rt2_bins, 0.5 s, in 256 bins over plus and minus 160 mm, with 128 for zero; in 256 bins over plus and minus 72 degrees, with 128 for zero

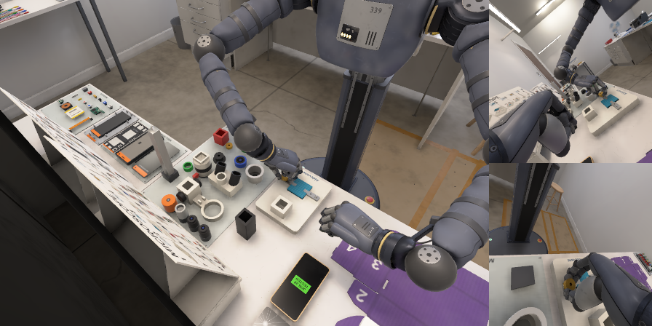R 436 -37 40, -1 0 -100, -69 72 1, 14, tips 12 34 123, 23 61 124, 3 64 124, -10 43 55, -22 42 51. L 571 166 147, -11 -49 -87, 18 85 -50, 0, tips 21 -44 80, 18 -47 124, 6 -44 74, -10 -40 66, -22 -39 60. Base. Camera 942 232 754, -50 -42 -75, -59 80 -5

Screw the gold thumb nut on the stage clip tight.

0 128 128 128 128 128 128 255 127 122 133 128 130 128 128 133 130 128 128 128 128 128 128 128 128 128 128 128 128 255 128 128 128 128 128 128 128 128 128 128 128 128 128 128 128 128 128 128
